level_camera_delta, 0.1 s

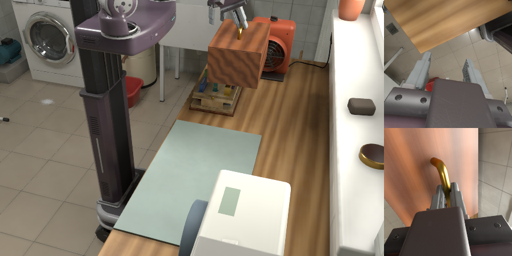R 192 521 1341, 42 90 -13, 86 -44 -25, 12. L 130 662 1772, 0 100 -1, -80 -1 -61, 60. Base. Camera 1722, 1 60 80, 100 -1 0

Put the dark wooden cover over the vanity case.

R471509531500499500488 L500500500500500500500 B500500500
